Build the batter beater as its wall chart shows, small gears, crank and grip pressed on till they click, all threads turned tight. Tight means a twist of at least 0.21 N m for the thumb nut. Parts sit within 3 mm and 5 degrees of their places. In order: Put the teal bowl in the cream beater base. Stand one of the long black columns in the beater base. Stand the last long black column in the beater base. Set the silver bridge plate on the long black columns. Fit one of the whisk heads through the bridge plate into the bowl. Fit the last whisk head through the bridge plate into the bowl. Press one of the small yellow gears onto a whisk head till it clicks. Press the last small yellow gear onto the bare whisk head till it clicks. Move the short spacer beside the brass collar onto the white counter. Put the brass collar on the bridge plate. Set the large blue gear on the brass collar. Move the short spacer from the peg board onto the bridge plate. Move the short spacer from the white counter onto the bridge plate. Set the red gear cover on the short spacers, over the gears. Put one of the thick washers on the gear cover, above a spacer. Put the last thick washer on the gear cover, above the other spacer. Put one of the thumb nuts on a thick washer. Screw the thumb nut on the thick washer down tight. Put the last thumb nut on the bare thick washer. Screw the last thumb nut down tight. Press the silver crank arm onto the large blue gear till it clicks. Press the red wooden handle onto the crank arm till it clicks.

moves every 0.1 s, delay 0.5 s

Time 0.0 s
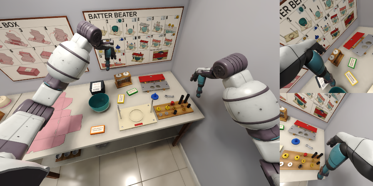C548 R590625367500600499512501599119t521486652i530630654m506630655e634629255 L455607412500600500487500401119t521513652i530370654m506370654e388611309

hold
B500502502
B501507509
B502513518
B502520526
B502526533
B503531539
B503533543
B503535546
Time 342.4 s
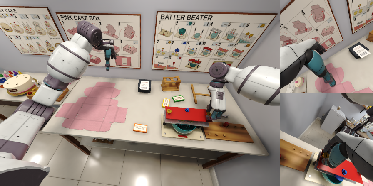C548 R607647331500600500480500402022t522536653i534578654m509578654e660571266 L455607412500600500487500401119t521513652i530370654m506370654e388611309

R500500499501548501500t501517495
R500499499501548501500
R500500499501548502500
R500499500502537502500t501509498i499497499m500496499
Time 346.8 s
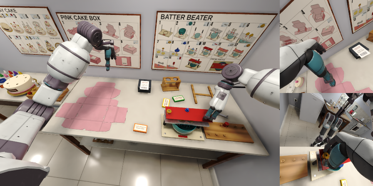C548 R607647331499600501450500414028t521533653i534581654m509582654e663570259 L455607412500600500487500401119t521513652i530370654m506370654e388611309

R501500500500500500500t501514497i499495498m500496498
R500500500t501510498i499496499m500497499
Rt501511498i499495499m500497499
R500500500500510500500e503496496
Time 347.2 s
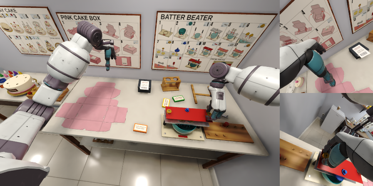C548 R607647331500600500481500402023t522534653i534578655m509577655e660571265 L455607412500600500487500401119t521513652i530370654m506370654e388611309

R500500500500529500500m500496498
R500500499500543500500
R501500499500548501500t502512497i499493498
R500500499501548501500t502514496m499495498e516493462
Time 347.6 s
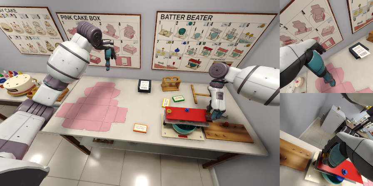C548 R607647331500600500481500402021t521537653i534579654m509577654e660571265 L455607412500600500487500401119t521513652i530370654m506370654e388611309

R500500499501548501500t502516496i499492498m499494498
R500500499501548501500
R500500499501548502500t502517495i498491498m500493498
R500499499502537502500t501509498i499496499m500497499
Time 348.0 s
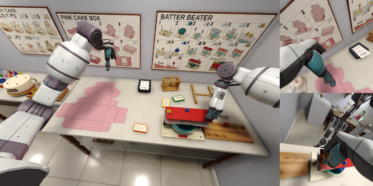C548 R607647331501600499434500425020t521537653i534578654m509577653e664570257 L455607412500600500487500401119t521513652i530370654m506370654e388611309

Rt501500500i500501500m500501500
R499500500501502501500t501500500
R499500500500497501500t501500500i500501500m500501500
R500500500500487500500t501500500i500501500m500501500e498500512
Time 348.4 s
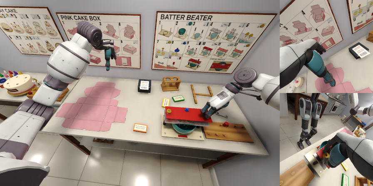C548 R607647332502600499401501486019t521537653i534578654m508576653e670567240 L455607412500600500487500401119t521513652i530370654m506370654e388611309

R500500500500471500500t500499500i500502500m500502500
R499501500500458500500t500497500i500504500m500504500
R499500501500454499500i500502500
R500500501499453499500i500501500e484506542
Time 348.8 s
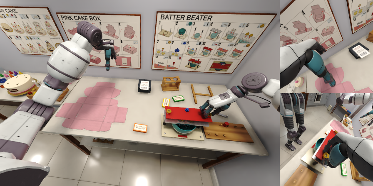C548 R607647331500600499400500499023t521535653i534579654m508577654e671566235 L455607412500600500487500401119t521513652i530370654m506370654e388611309

R500500501499453499500
R499499501499453498500t501506500i500497500m501498501
R499501500499454498500i500495500m501496501e485503533
R499500501499464498500t501506500i500495500
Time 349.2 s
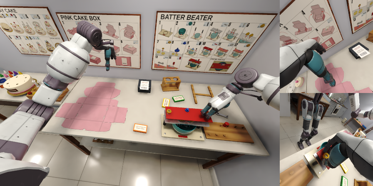C548 R607647331499600501414500449029t521533653i534583655m508581654e668569248 L454607411500600500488500401119t521513652i530370654m506370654e388611309

R499500501499481498500t500502500i500498500m500499500
Rt499508498i499498499m499497498
R500500499t500514496i499495498m499494497
Rt500519494i499492497m499492496
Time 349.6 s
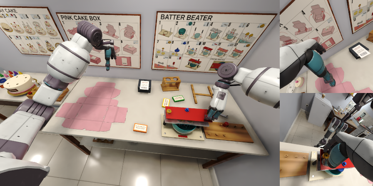C548 R607647331499600501465500406025t522535654i534580655m509580655e662571263 L455607412500600500487500401119t521513652i530370654m506370654e388611309

R500500499500510500500i499493498m500493497
R499500499500529500500i499493498m500492497
R500499499500543500500e512497474
R500499499501548501500
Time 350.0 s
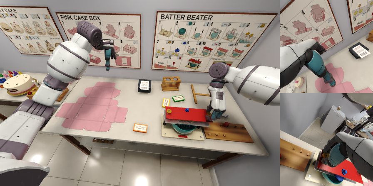C548 R607647331500600500481500402021t523537654i533578654m509578654e660571266 L455607412500600500487500401119t521513652i530370654m506370654e388611309

R500499499501548501500
R499500499501548501500
R499499500501549501500e516489457
R499499500501549502500
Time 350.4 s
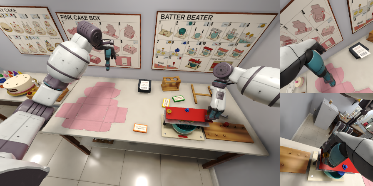C548 R607647331501600499448500415020t522538653i534577654m509578654e663571260 L455607412500600500487500401119t521513652i530370654m506370654e388611309

R500499500501537502500t501509498i499497499m500496499
Rt500501500i500501500m500501500
R499500500501502501500t500499500
R499500500501497500500i500501500
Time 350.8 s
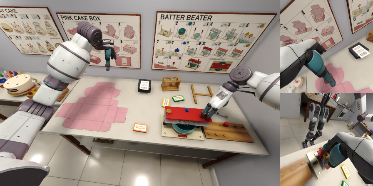C548 R607648332502600499405502469020t521537653i534577654m509578654e669568244 L455607412500600500487500401119t521513652i530370654m506370654e388611309

R499500500501488500500t500500499i500501500m500501500
R500500500500471500500i500502500m500502500
R500500500499458500500t500498500i500503500m500504500e488509540
R499500502499454500500t500498500m500503500
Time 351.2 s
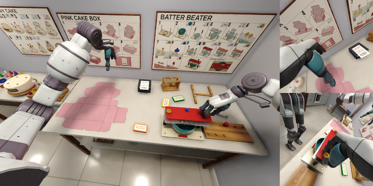C548 R607647331500600499400500500023t521535654i534578654m509579654e671566236 L455607412500600500487500401119t521513652i530370654m506370654e388611309

R499500503499453499500t500498500
R499501501499453498500i500501500e484505540
R499499500499453498500t500505500i500498500m500497500
R500499500499454498500m500496500
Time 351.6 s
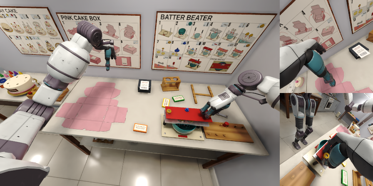C548 R607647331500600500407500464026t521534653i534580654m509581654e669568245 L455607412500600500487500401119t521513652i530370654m506370654e388611310

R500500500499464499500i500497500m500496500
R500500501499481499500t500499500i500497501m500496501
Ri500497501m500496501
Rt500504499i499500500m500500499
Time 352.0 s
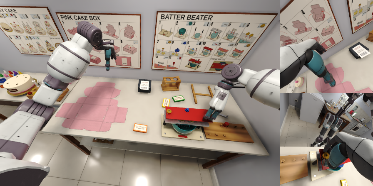C548 R607647331499600501450500413028t521533653i534581654m509582654e663570260 L455607412500600500487500401119t521513652i530370654m506370654e388611309

Rt501511498i499497499m500497498
R500501500500503499500t501514497i499496498m500496497
R500500500500518499500e505497492
R500500499500536500500t502513497i499494498m500494498
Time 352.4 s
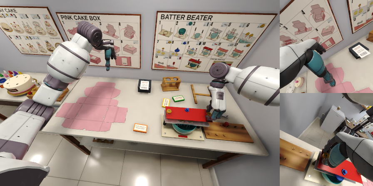C548 R607647331499600500481500402023t521534653i534579655m509578655e660571265 L455607412500600500487500401119t521513652i530370654m506370654e388611309

R500500499501545501500t502514496i499492498m499494498
R500500499501548501500t502516496m499493498e516495465
R500500499501548501500t502517495i498492498
R500500499501548502500
